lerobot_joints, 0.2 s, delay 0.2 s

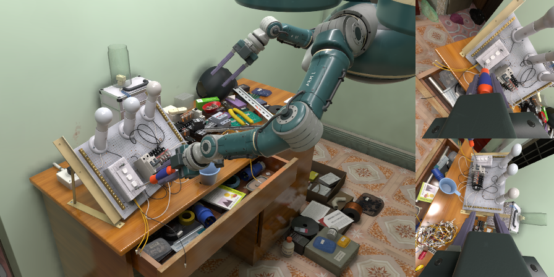R joints 53 8 -57 88 -137 64 127, 439 96 431, 44 57 -69, 75 19 63, 42. L joints -26 58 -1 88 -145 15 -96, 348 457 274, 74 13 -66, 63 -46 62, 25. Torso joints 684. Camera -317 1025 909, 56 -65 -51, -75 -66 0
{"right_j1.pos": 52.5, "right_j2.pos": 8.2, "right_j3.pos": -56.6, "right_j4.pos": 88.1, "right_j5.pos": -137.3, "right_j6.pos": 64.5, "right_j7.pos": 127.5, "right_grip.pos": 53, "left_j1.pos": -25.6, "left_j2.pos": 57.9, "left_j3.pos": -0.8, "left_j4.pos": 88.1, "left_j5.pos": -145.4, "left_j6.pos": 15.4, "left_j7.pos": -95.5, "left_grip.pos": 32, "t1.pos": 683.8}

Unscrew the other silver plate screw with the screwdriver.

{"right_j1.pos": 52.5, "right_j2.pos": 8.2, "right_j3.pos": -56.6, "right_j4.pos": 88.0, "right_j5.pos": -137.3, "right_j6.pos": 64.4, "right_j7.pos": 127.5, "right_grip.pos": 53, "left_j1.pos": -24.5, "left_j2.pos": 62.9, "left_j3.pos": -5.9, "left_j4.pos": 89.3, "left_j5.pos": -153.9, "left_j6.pos": 16.0, "left_j7.pos": -137.8, "left_grip.pos": 0, "t1.pos": 684.1}
